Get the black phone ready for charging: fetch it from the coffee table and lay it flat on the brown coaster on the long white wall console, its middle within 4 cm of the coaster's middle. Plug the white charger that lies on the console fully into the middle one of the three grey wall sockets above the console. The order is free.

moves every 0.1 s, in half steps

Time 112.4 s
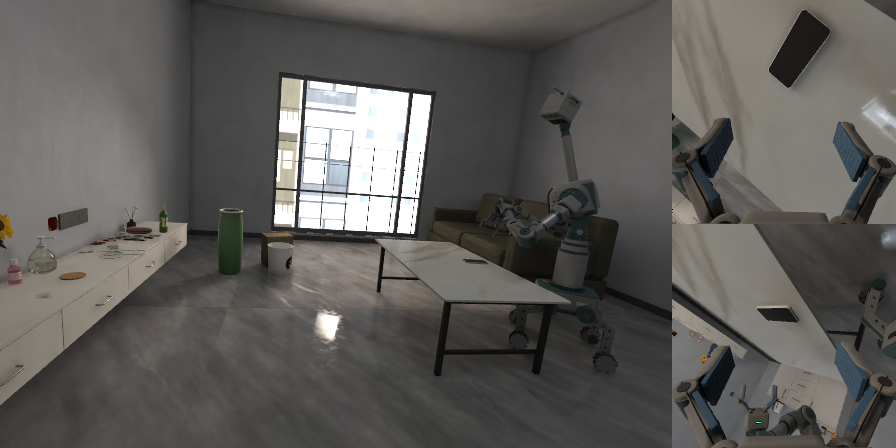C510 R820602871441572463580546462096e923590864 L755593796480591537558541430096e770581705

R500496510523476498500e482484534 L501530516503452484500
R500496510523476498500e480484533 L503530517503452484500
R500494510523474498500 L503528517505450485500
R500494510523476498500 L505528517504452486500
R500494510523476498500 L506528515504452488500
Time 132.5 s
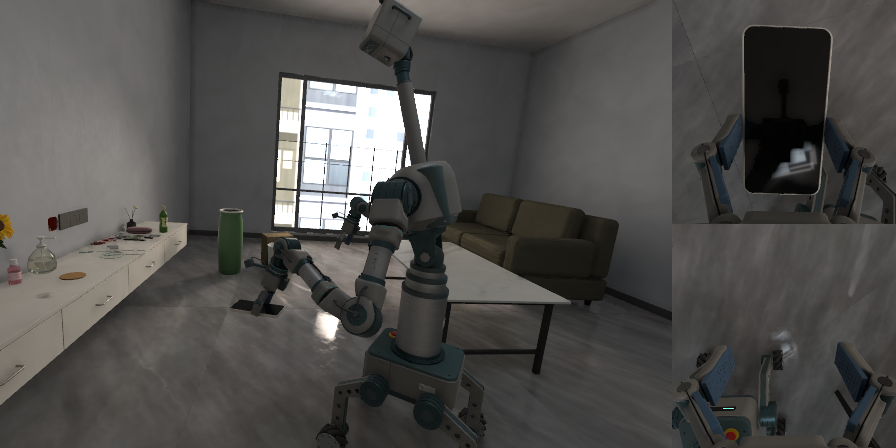C510 R512600640473595515546500589096e594576666 L444622506465594506518500598078e521600455

B522492507
B525491508
B528489509
B532488510
B536487511
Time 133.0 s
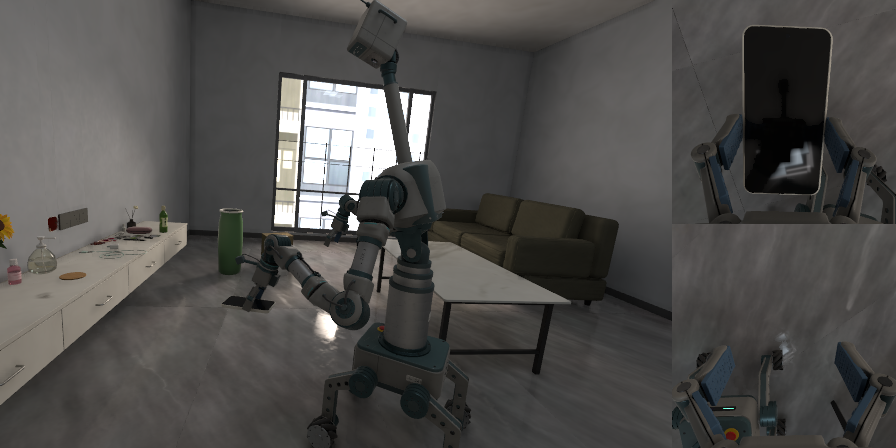C510 R498600650472595514544500590096e579576678 L435622513465594505515500599078e513600465

B539486513
B542485514
B544484514
B547482515
B549481516
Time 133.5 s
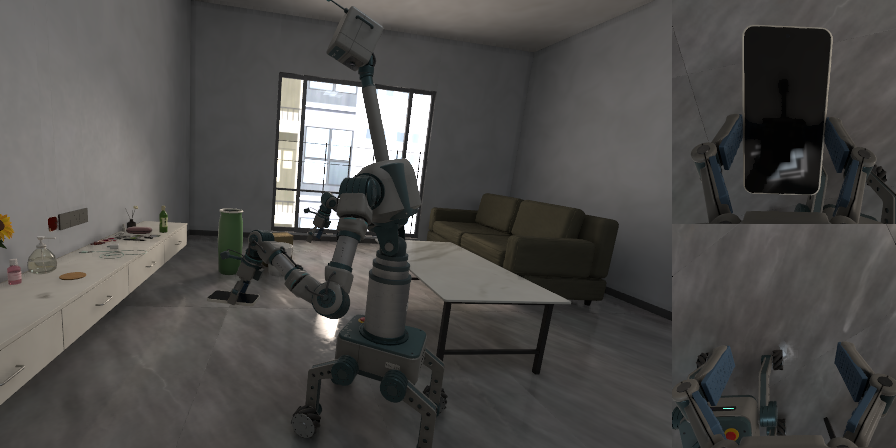C510 R475600663472595512539500592096e555576696 L419622524465594504510500600078e500600479

B553481517
B555480517
B557479518
B559479519
B561478520
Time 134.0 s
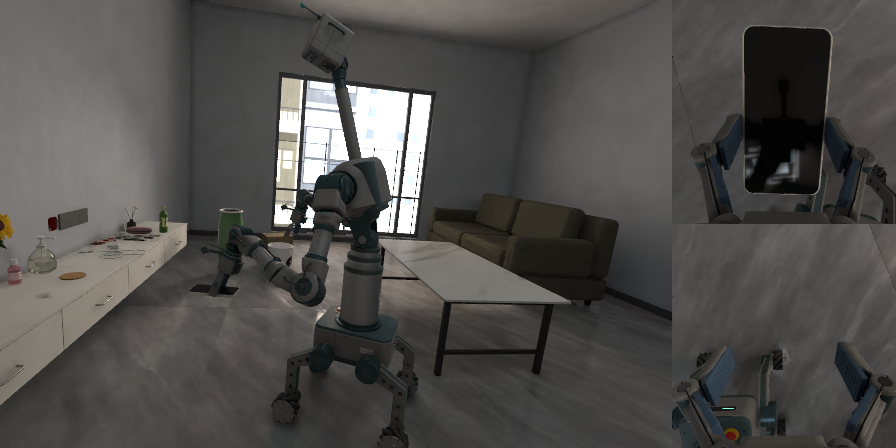C510 R444600679471595510532500595096e521576717 L398621537465594501503500600078e481600498

B563477520
B565477520
B566476521
B567475522
B568476522
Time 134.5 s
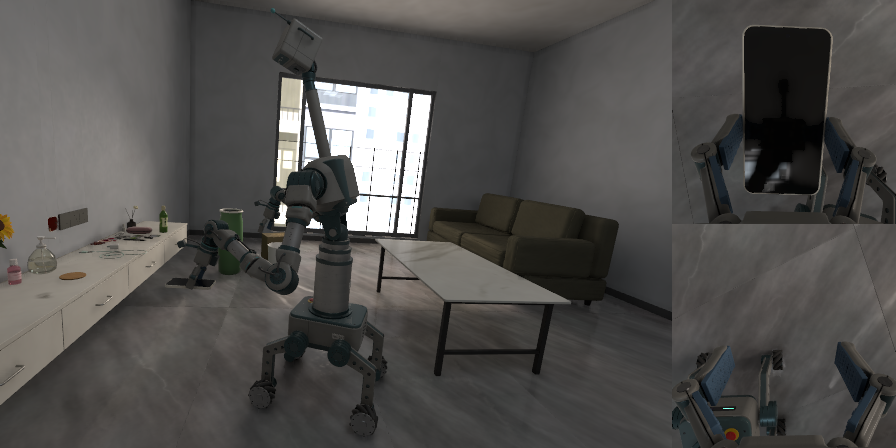C510 R406600696470595508525500597096e480576740 L372622550465594498495500600078e458600517

B569476522
B569475522
B570475522
B570475522
B570474522
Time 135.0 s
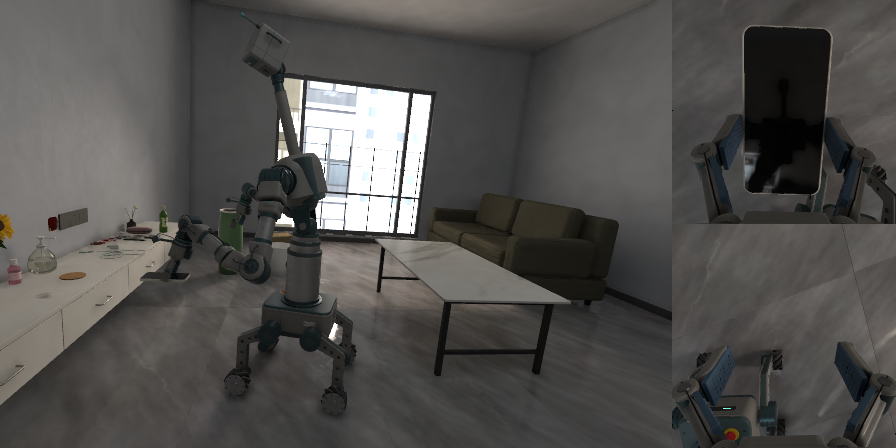C510 R365600709469595505516500599096e434576759 L343621561465594495486500599078e432600536

B570474522
B570475523
B569476522
B568476522
B567476521
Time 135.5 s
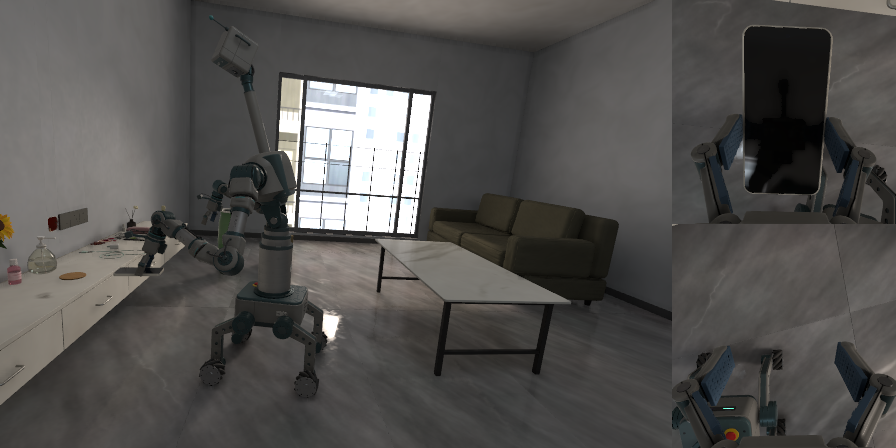C510 R322601720469595503508500600096e387576775 L314622570466594492478500597078e404600553

B567475521
B564476521
B563477520
B562478520
B560479519
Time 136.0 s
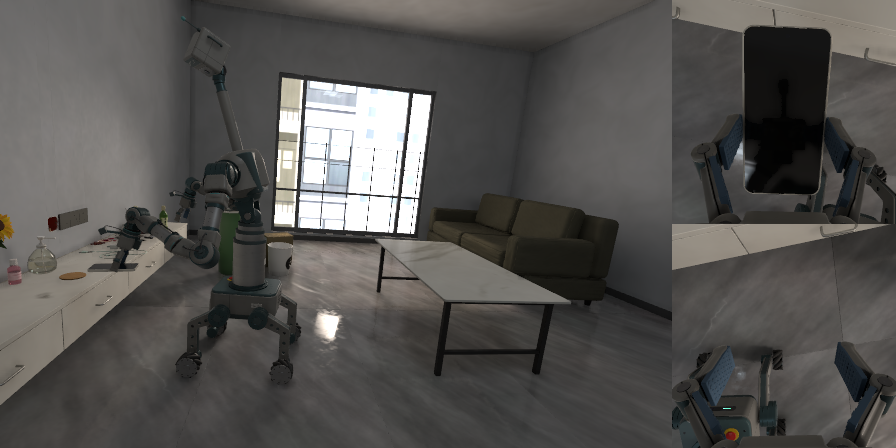C510 R282600726469595500500500600096e342576786 L285621576466594489470500595078e377600566

B558479519
B556480518
B553480517
B551481516
B548482515
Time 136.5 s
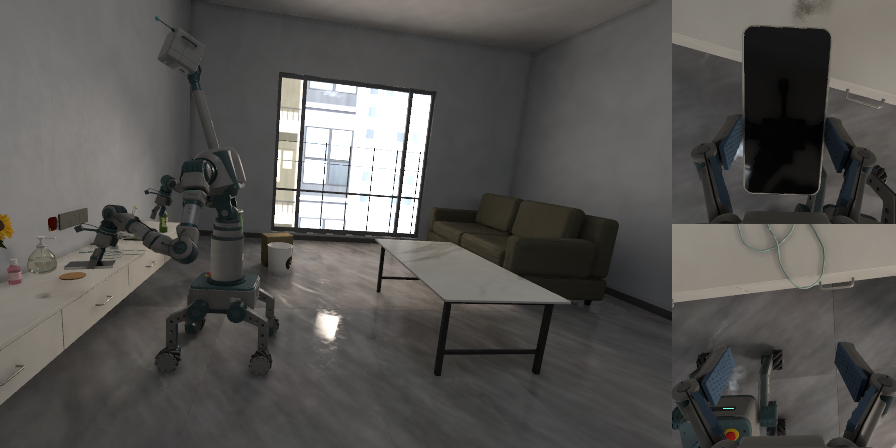C510 R247601728469595498493500600096e304576793 L261622579467594487464500593078e353600575

B546483515
B542485514
B541486513
B537486512
B533487510
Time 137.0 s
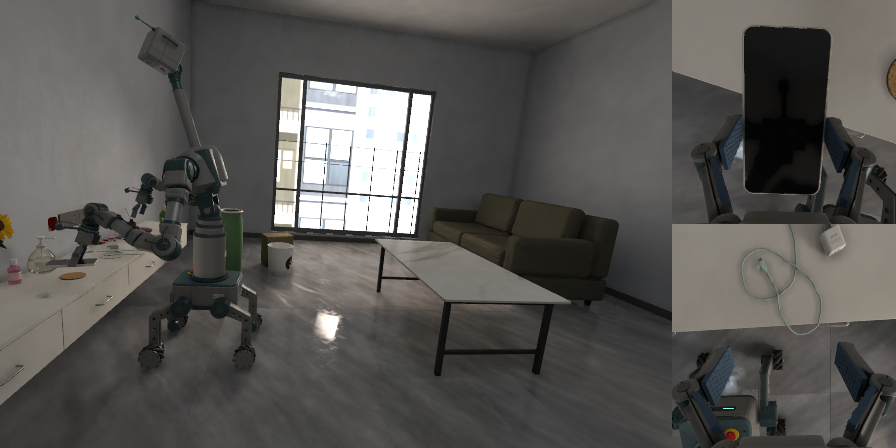C510 R221601729469595496488500599096e274576796 L242622580468594485459500591078e334600581

B530489509
B527490509
B523491508
B520493506
B516494505
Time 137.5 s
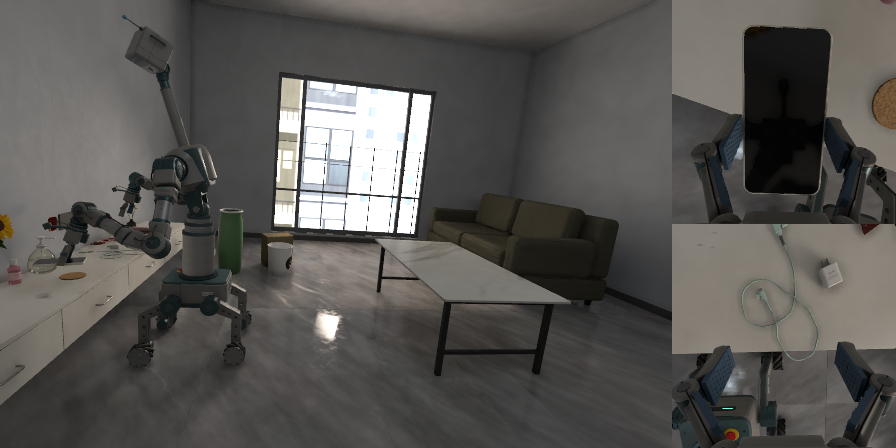C510 R205600728469595495485500599096e256576798 L231621581468594484456500590078e323600585

B512495504
B509497503
B505498502
hold
hold
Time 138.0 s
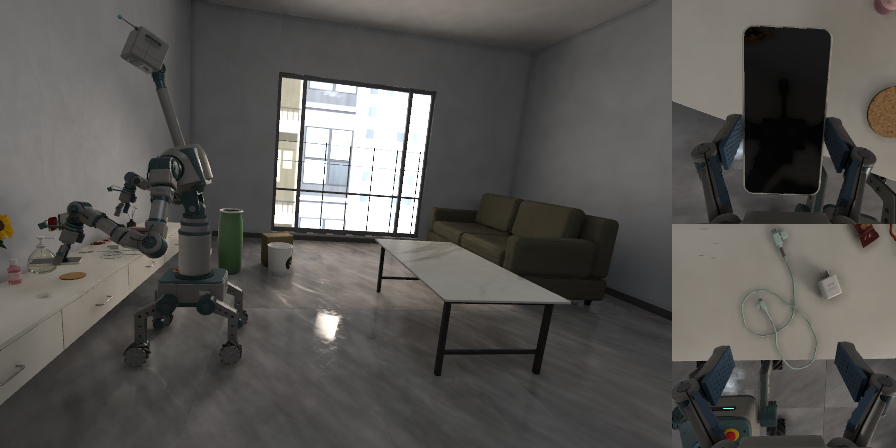C510 R200600728469595495483500599096e250576798 L227622581469594484455500589078e319600586

hold
hold
R492514513500496502497 L496502526500506500500
R483530528500490502491 L491508555500514500500
R473546542500484502500 L485512581500520500500
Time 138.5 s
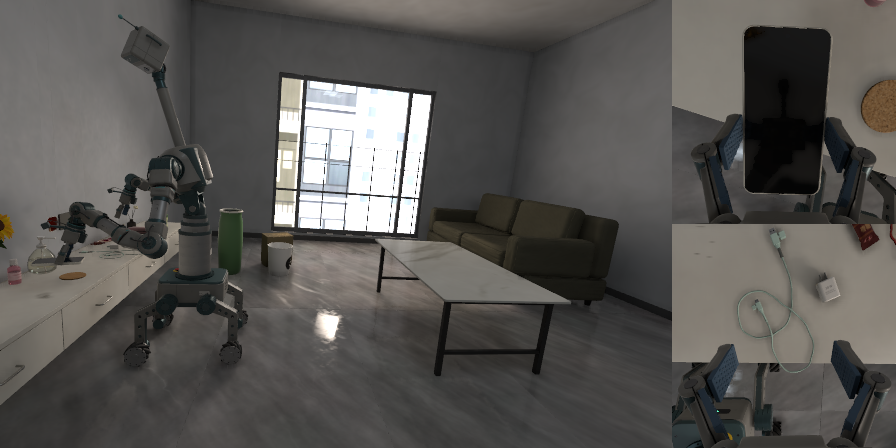C510 R198604731469595494480500598087e253575801 L226623586468594486460500591078e318601587

R468556550497482504494 L481516592500524502500
R467562553497482504500 L480518598500526502500
R465562555499480506494 L482518600502526500500
R465562555499480506500 L482520598502526500500
R465562551499480504494 L479524594502526500500
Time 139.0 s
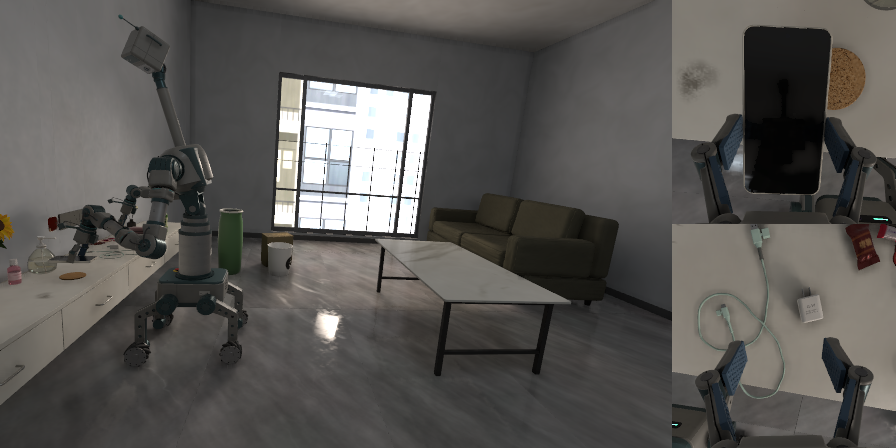C510 R188622745468594487463500593075e261570809 L221629613465594493482501598078e312605595

R466562547497480504500 L473534583502522500500
R465564543497482506500 L465546565502518500500
R467566527499488504500 L460558536502512502500
R470564507500494502500 L458562511502506502500
R476550496 L466554497
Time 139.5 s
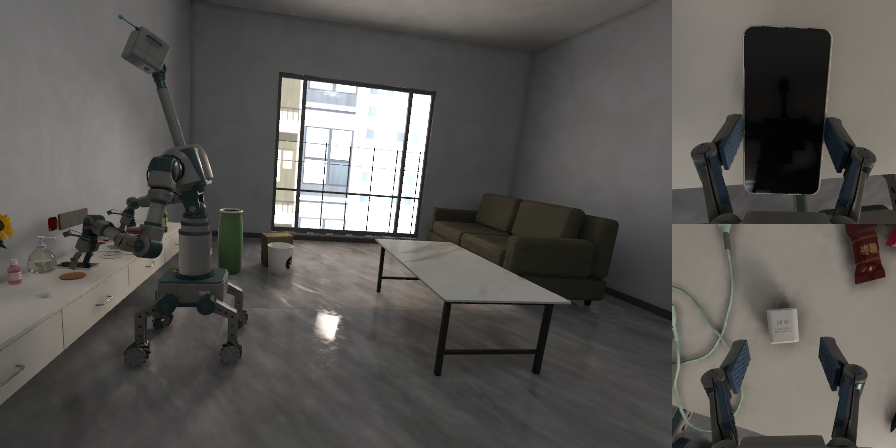C510 R179641754468593481450501587069e262573807 L210644628465594499497500600078e304608602

R483534491502498502500 L475540494
R493516491 L487520494
R499502496
hold
hold
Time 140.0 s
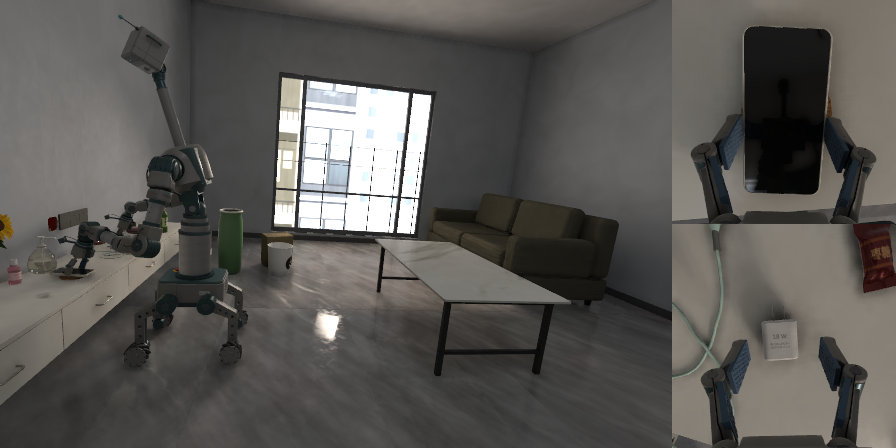C510 R176646753468593481450500586069e260576804 L207650627465593499497500600078e302608603

hold
hold
hold
R500494498 L501496496
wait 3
L502498500
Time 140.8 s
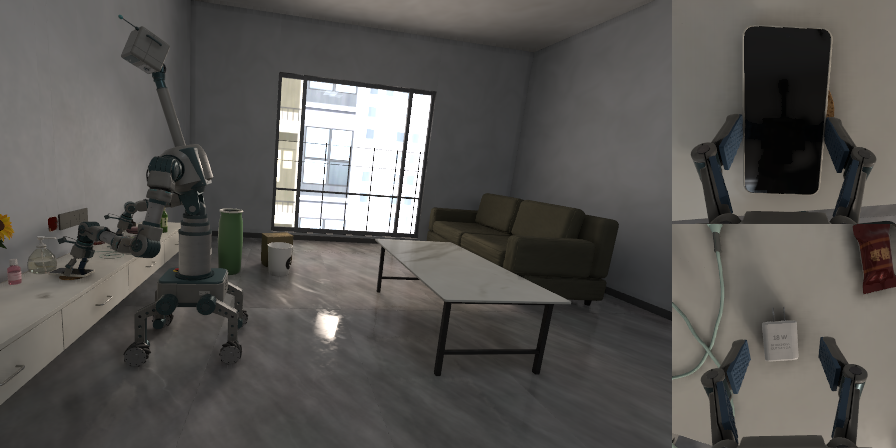C510 R176646753468593481450500586069e260576804 L206650627465594499497500600078e302608603

L502504500
L502508500
L502508500
L500506500
L500506498
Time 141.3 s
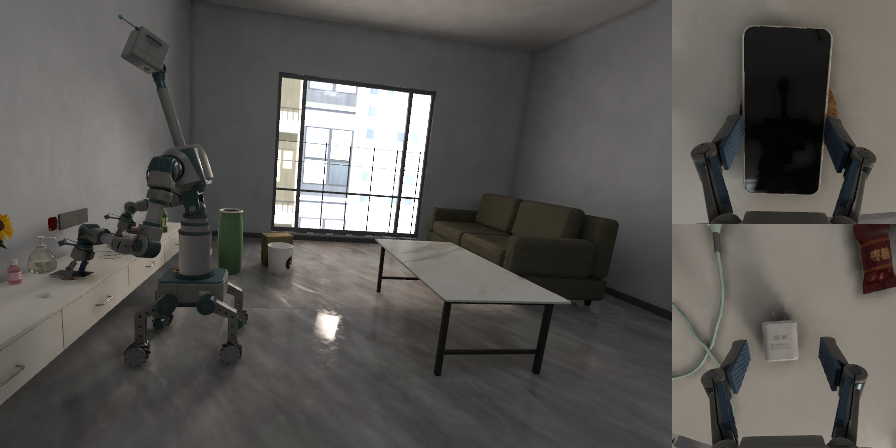C510 R176646753468593481450500586069e260576804 L206653627464593499497500600078e302608603

L502506498
L502496500
hold
L500496498
hold
hold
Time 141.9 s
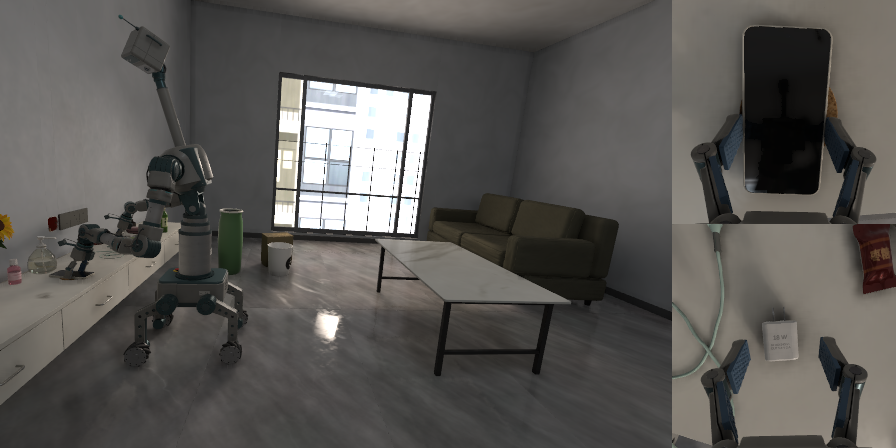C510 R176646753468593481450500586069e260577804 L206653627464593499497500600078e302608603

hold
L502498498500500500517
hold
hold
hold
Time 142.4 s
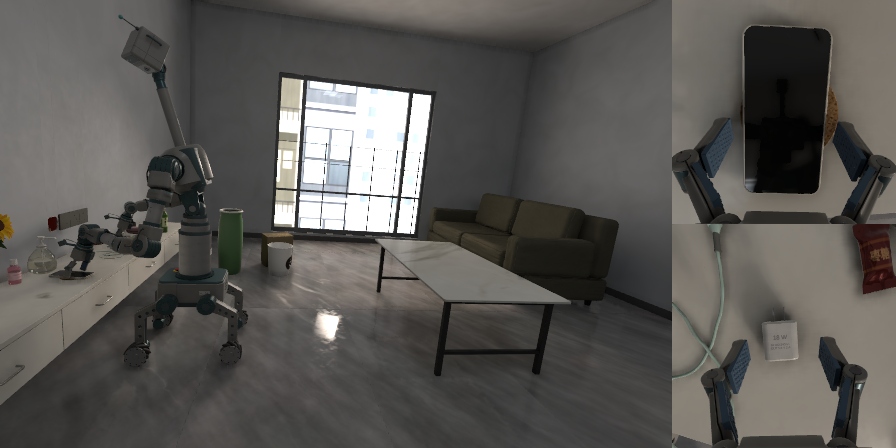C510 R176646753468593481450500586069e260576804 L206653627465594499497500600095e302608603

L502490500
L504466501
L509440497
L521422485
L535416469
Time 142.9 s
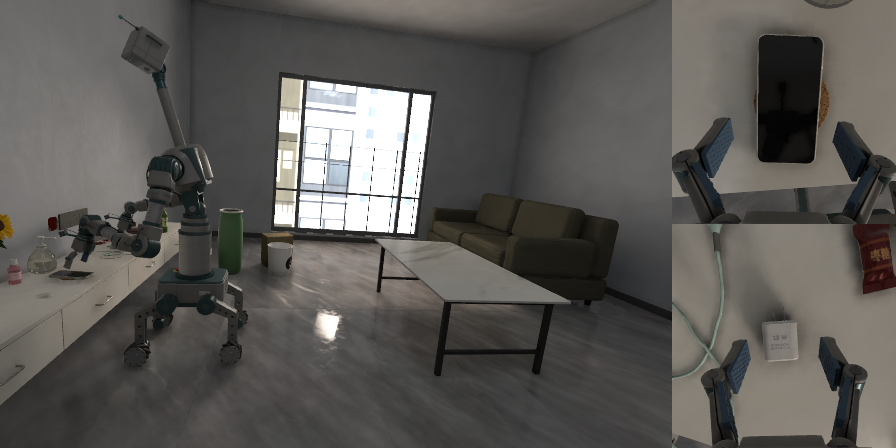C510 R176646753468593481450500586069e260576804 L210639625464593499497500600095e303607601

L552428452
L564444439
L569450434
L565456437
L553464448
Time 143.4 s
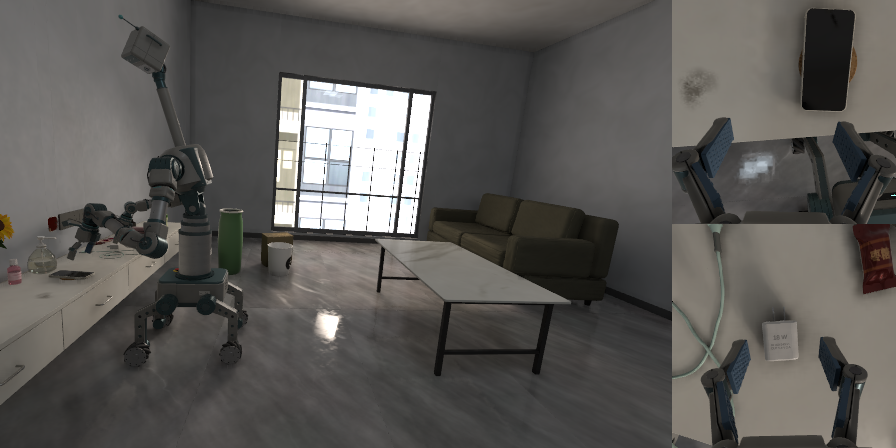C510 R176646753468593481450500586069e260576804 L227625609464593499497500600095e317602588

L538474464
L519486481
L507496495
hold
hold
R497512495
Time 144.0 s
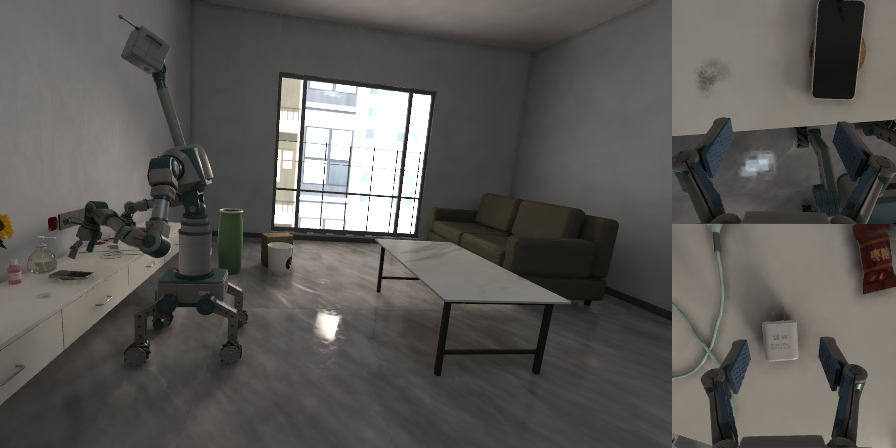C510 R176646753468593481450500586069e260577804 L230623605464593499497500600095e322599585

R493530491500502500500
R491534491
R493528493500502500500
R497516495
hold
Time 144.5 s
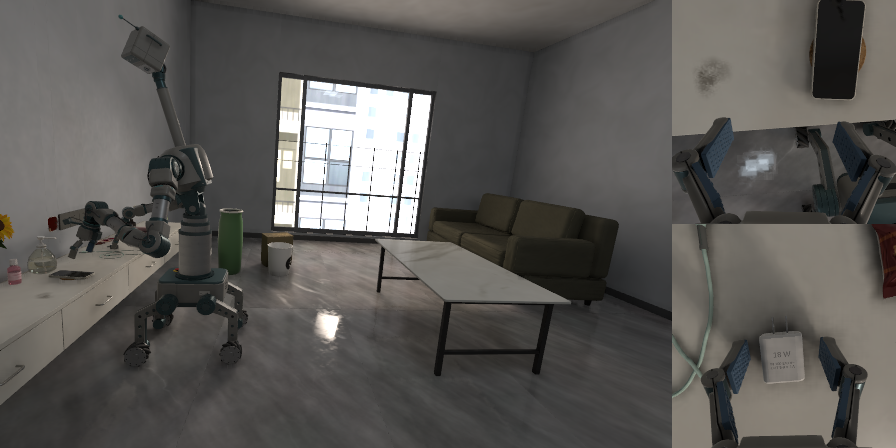C510 R174654751468593482451500587069e259581799 L230623605465594499497500600095e322599585

hold
R502496498500500500460
R502496498500500500460
R502496500500500502460
R502496500500500502460
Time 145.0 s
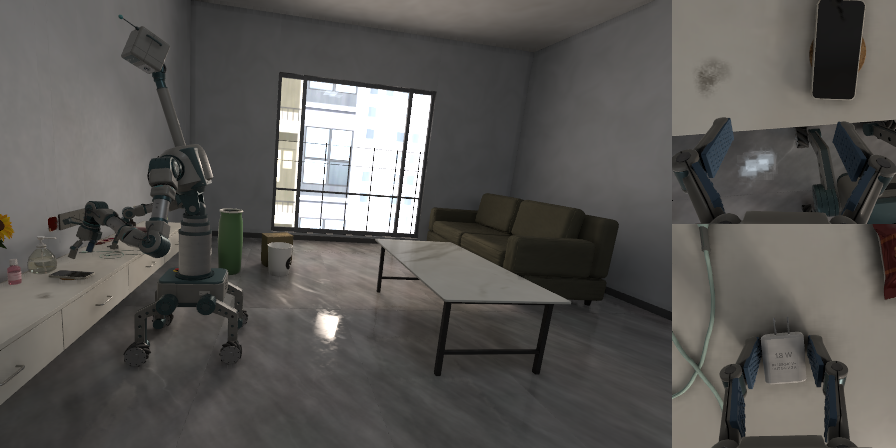C510 R174653750467593481451500587039e259581799 L230622605465593499497500600095e322599585

R500500502502500500461
R500500500
hold
hold
R500496500
R500474500
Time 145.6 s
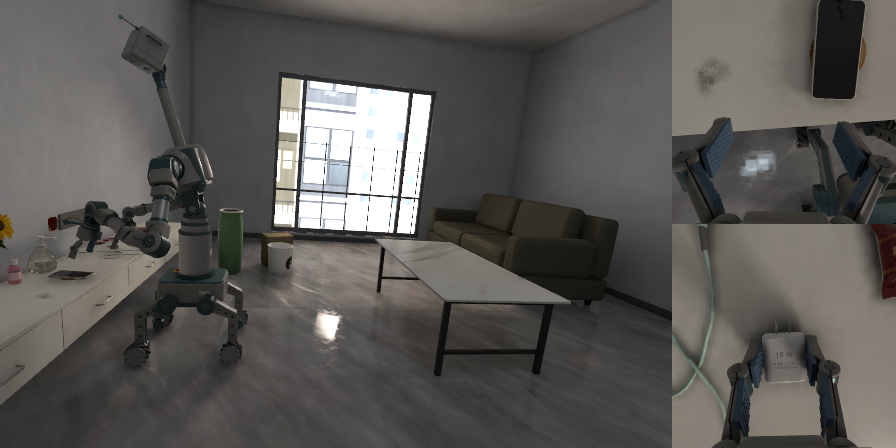C510 R174653751468593482451500587038e259581799 L230623605465594499497500600095e322599585

R498448498500502500500
R494428489500506500500
R486420475500510500500
R476420460500516500500
R468424446498520500500
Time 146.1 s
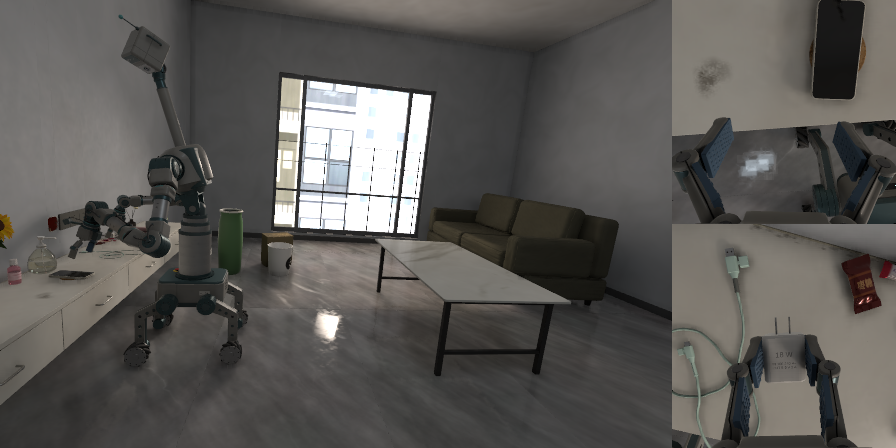C510 R170634744466593485460500592038e255578799 L230622605465593499497500600095e322599585

R463428439500524500500
R461428437500524500500
R463428437500524500500
R463430439500524500500
R461436451500520500500
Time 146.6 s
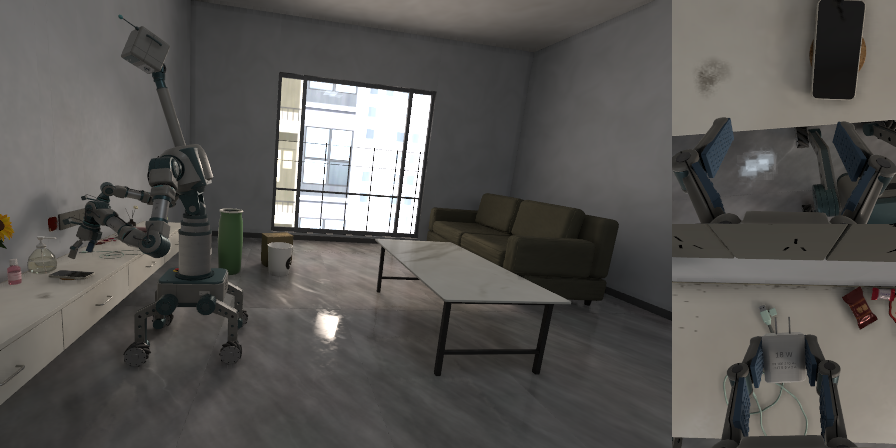C510 R159615727464593493482500598038e240580784 L230623605465594499497500600095e322599585

R461442465500512500500
R467454480500506502500
R473466492
R484482497
hold
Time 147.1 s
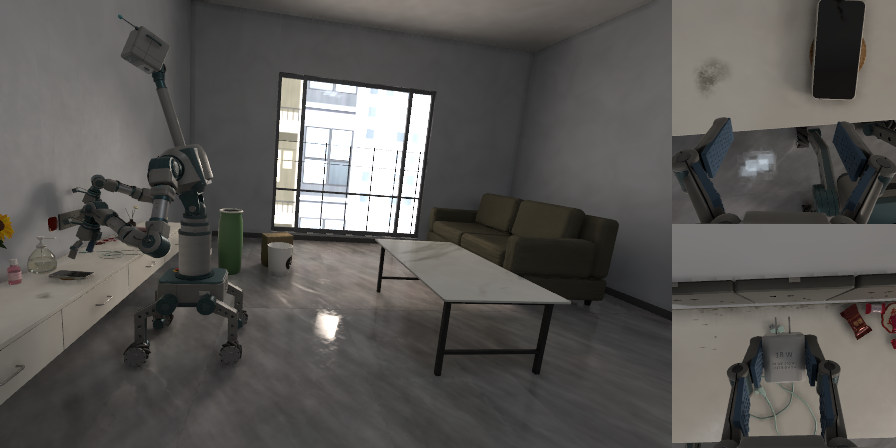C510 R151607724463593495486500599038e231576776 L230623605465594499497500600095e322599585

R502496500
hold
hold
hold
R502498502
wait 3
R500496500
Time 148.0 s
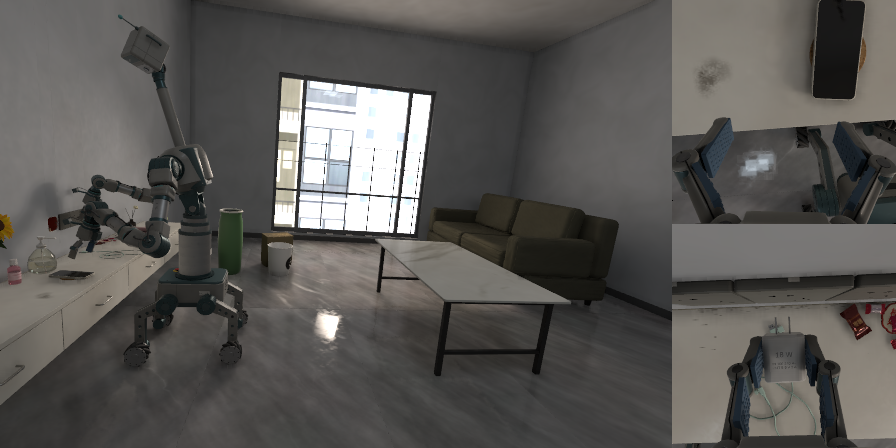C510 R151607724463593495486500599038e231576776 L230623605465594499497500600095e322599585

R496494499
R492494499
R490494498500502500500
R490492498
R492492499
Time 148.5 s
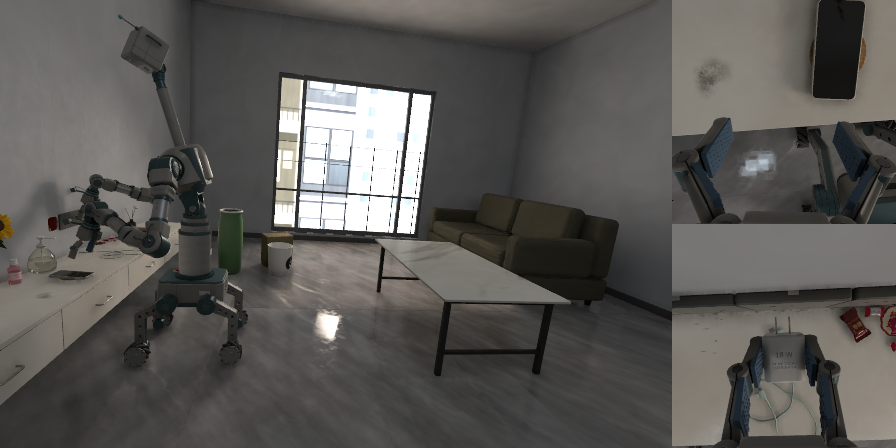C510 R149606724463593495487500599038e230576774 L230623605465594499497500600095e322599585

R492492499
R492494499
R494496499
hold
R500496502
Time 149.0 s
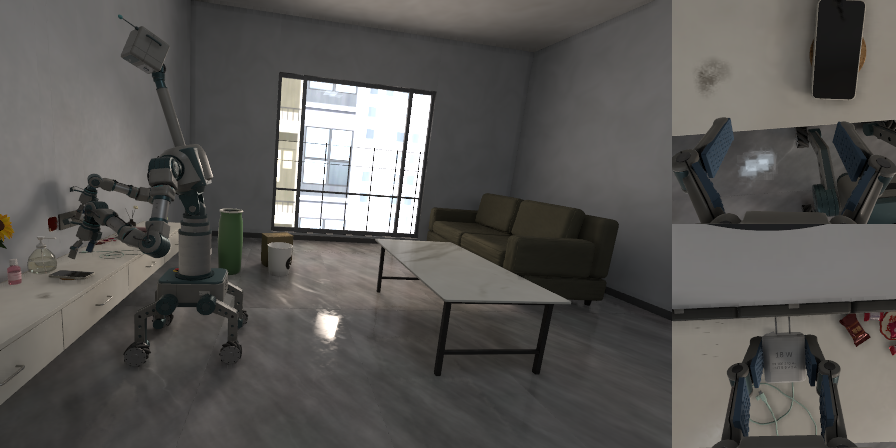C510 R147606723463593495487500599038e229575773 L230623605465593499497500600095e322599585

hold
R500494500
R500494498
R501496496
R500498498
hold
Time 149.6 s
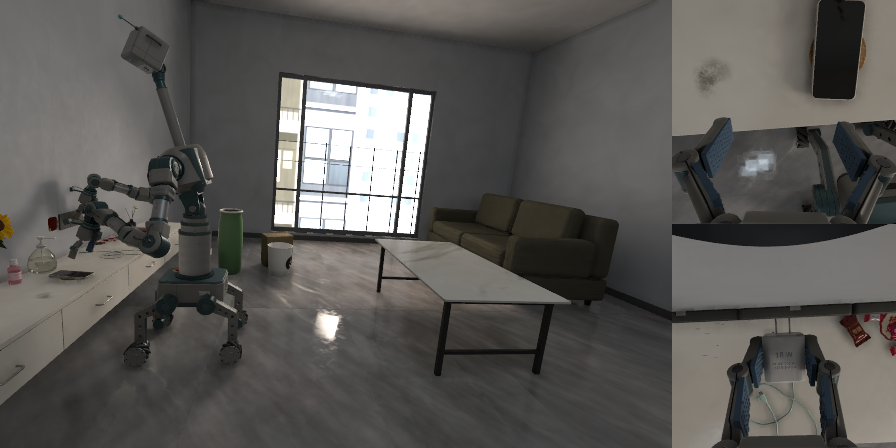C510 R146606723463593495487500599038e228575773 L230623605465593499497500600095e322599585

R502498502
R501496504
hold
R500496500
R496496499
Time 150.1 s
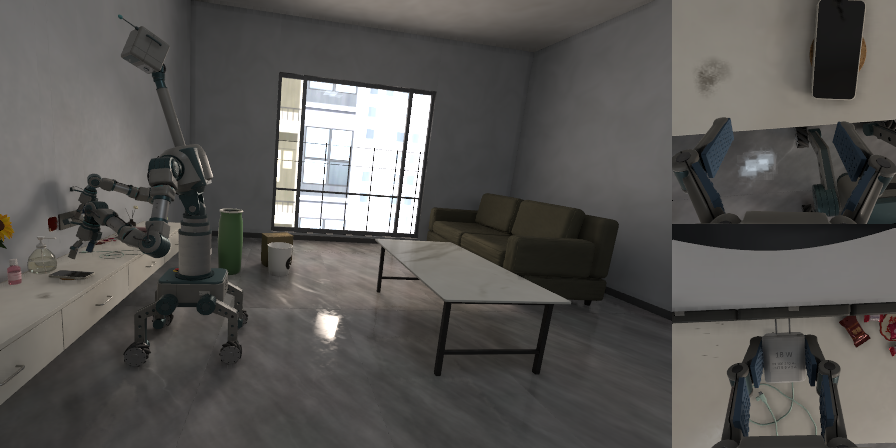C510 R146605723463593495487500599038e228575773 L230623605465594499497500600095e322599585

R492496499
R492496499
R492496499
R490496498
R490496498
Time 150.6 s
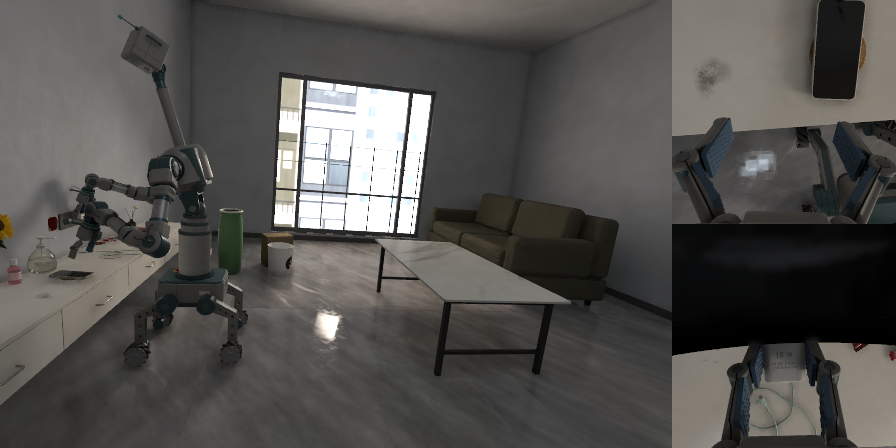C510 R143605723463593495487500599038e227574771 L230623605465593499497500600095e322599585

R492498499
R492496499
hold
R500498500500500500500
hold
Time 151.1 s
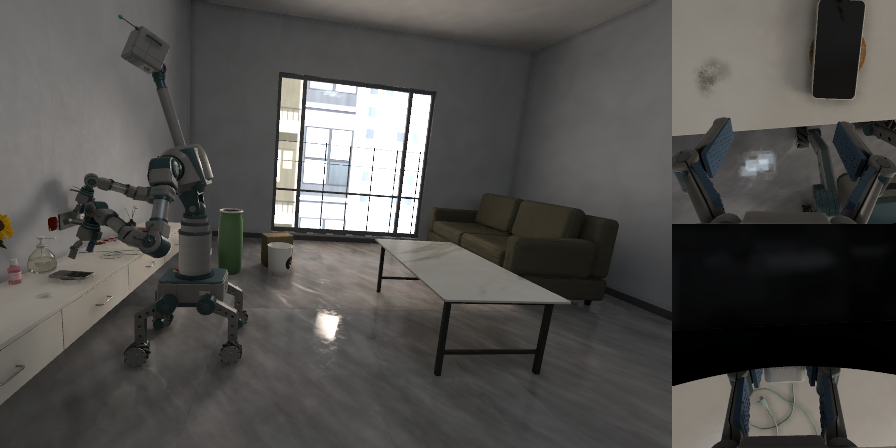C510 R143605722463593495487500599038e226574770 L230623605465594499497500600095e322599585

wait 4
R502498500
R504498501
hold
hold
hold
R504498501500500500530
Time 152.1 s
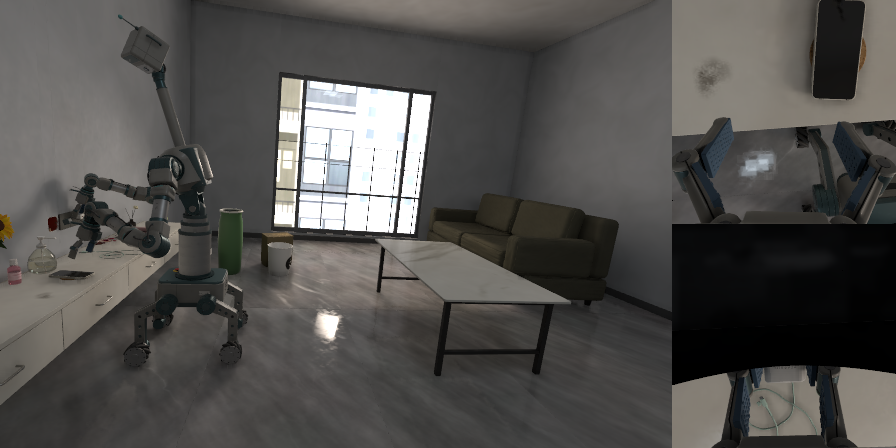C510 R143605722463593495487500599038e226574770 L230623605465594499497500600095e322599585

hold
hold
hold
hold
hold
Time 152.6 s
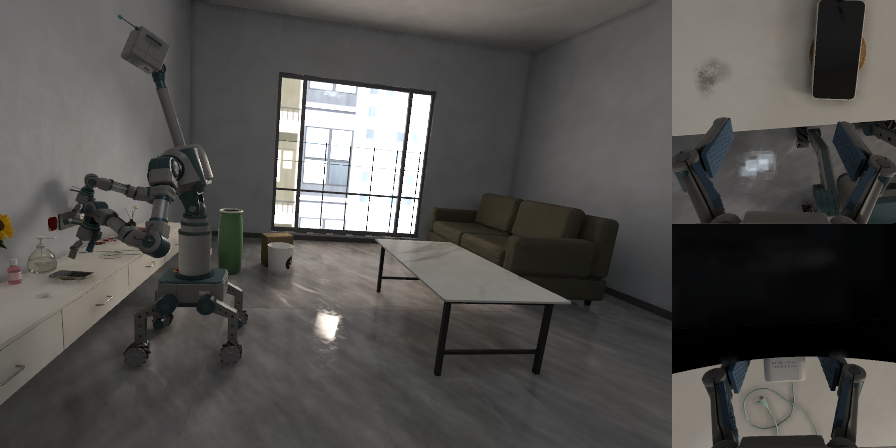C510 R143606723463593495487500599068e226574770 L230623605465593499497500600095e322599585

R516496503
R541494507
R567490511500500500507
R585486514
R595486513500500500519
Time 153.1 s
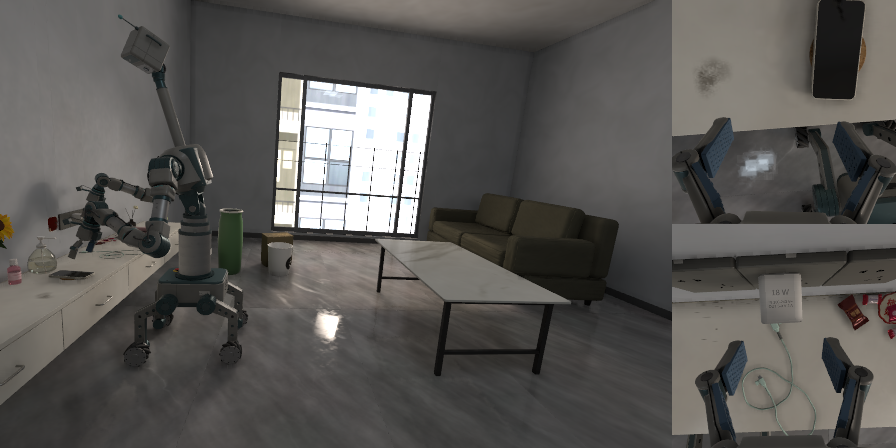C510 R159603725462593495487500599077e233577778 L230623605465594499497500600095e322599585

R601484514
R591484513500500498514
R569486509
R546490505
hold
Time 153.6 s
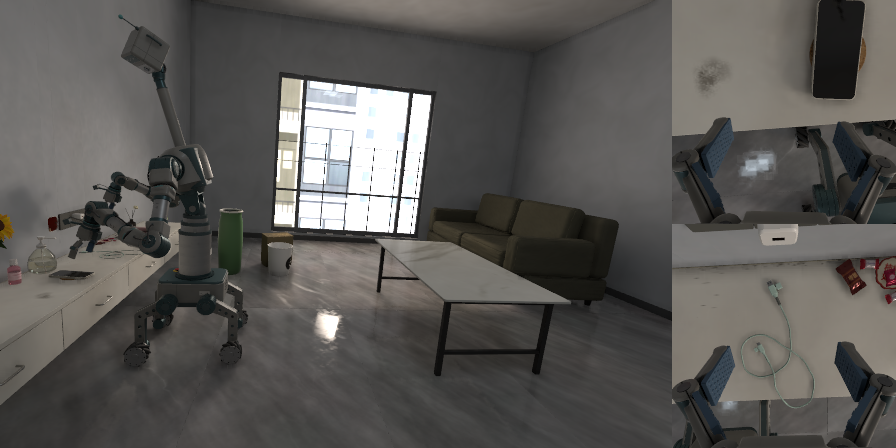C510 R178600728462593495487500599096e243579788 L230623605465593499497500600095e322599585

R504498501
hold
hold
hold
hold
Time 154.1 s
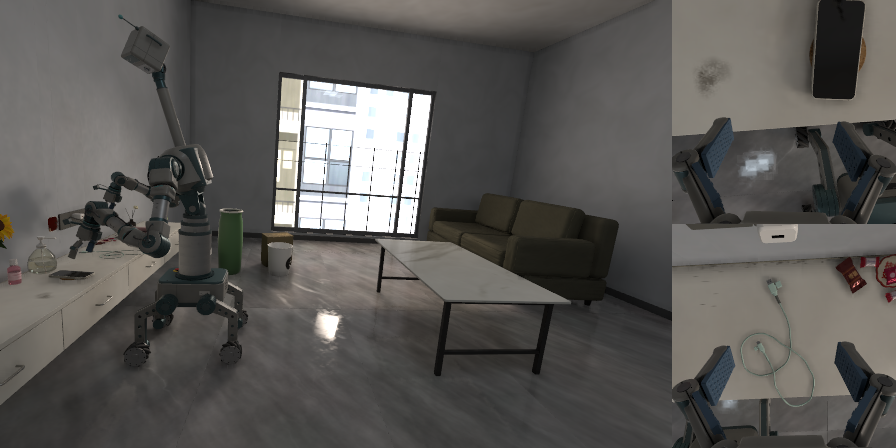C510 R178601728463593495487500599096e243579788 L230623605465593499497500600095e322599585

hold
hold
hold
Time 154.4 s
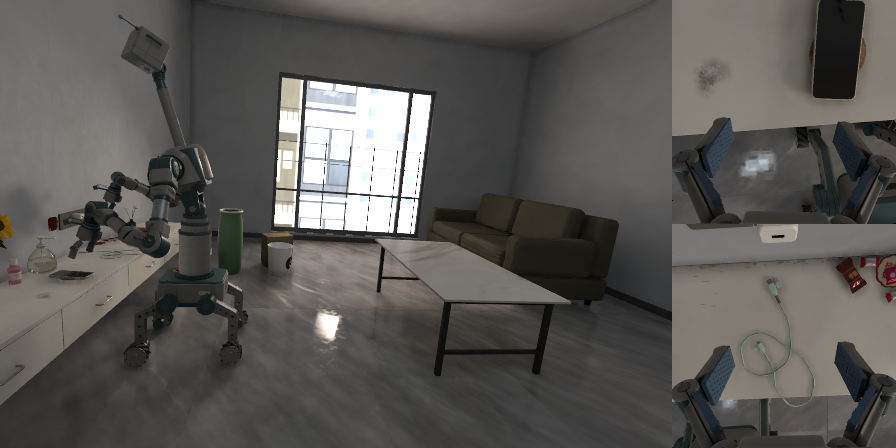C510 R178601728463593495487500599096e243579788 L230623605465593499497500600095e322599585

hold
hold
hold
hold
hold
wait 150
done
